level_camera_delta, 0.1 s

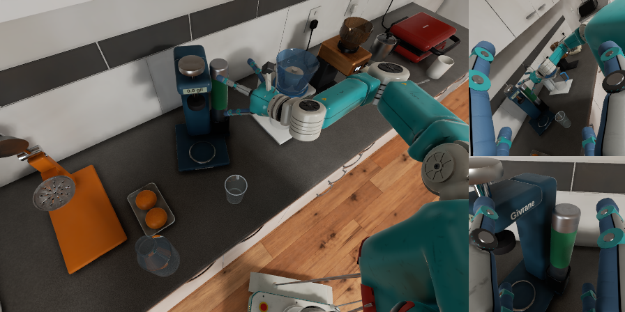R 33 431 483, -65 26 72, 65 68 34, 126, tips 0 -74 124, 71 0 125, 0 74 124, -74 0 124. L 46 213 -146, 41 7 91, 90 -18 -39, 126, tips 0 73 123, 73 0 123, 0 -73 123, -73 0 123. Camera 772, 4 85 53, 100 -5 0

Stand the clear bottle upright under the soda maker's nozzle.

R490513453502485503500t500498499i502500499m500501500r499500499 L500500500500500500500
